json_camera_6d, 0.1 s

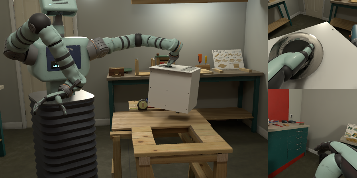R -340 100 1101, 6 86 -51, -95 -11 -29, 81, tips 13 -19 99, 18 97 99, 3 98 101. L 278 -118 1772, 58 68 44, 78 -30 -55, 0, tips 56 -81 64, 21 -49 76, 4 -48 69. Base. Camera 1337, -3 -98 -20
{"right": {"position": [-0.340, 0.100, 1.101], "rotation": [0.306, -0.498, -0.811, -0.950, -0.108, -0.292], "gripper": 0.081, "thumb": [0.013, -0.019, 0.099], "index": [0.018, 0.097, 0.099], "middle": [0.003, 0.098, 0.101]}, "left": {"position": [0.278, -0.118, 1.772], "rotation": [0.246, -0.666, 0.705, 0.778, -0.298, -0.553], "gripper": 0.000, "thumb": [0.056, -0.081, 0.064], "index": [0.021, -0.049, 0.076], "middle": [0.004, -0.048, 0.069]}, "base": [0.000, 0.000, 0.000]}

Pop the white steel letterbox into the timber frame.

{"right": {"position": [-0.342, 0.101, 1.101], "rotation": [0.304, -0.498, -0.812, -0.951, -0.105, -0.291], "gripper": 0.081, "thumb": [0.012, -0.019, 0.099], "index": [0.018, 0.097, 0.099], "middle": [0.003, 0.099, 0.101]}, "left": {"position": [0.278, -0.123, 1.758], "rotation": [0.293, -0.661, 0.690, 0.763, -0.273, -0.586], "gripper": 0.000, "thumb": [0.054, -0.080, 0.067], "index": [0.019, -0.047, 0.068], "middle": [0.004, -0.048, 0.062]}, "base": [0.000, 0.000, 0.000]}
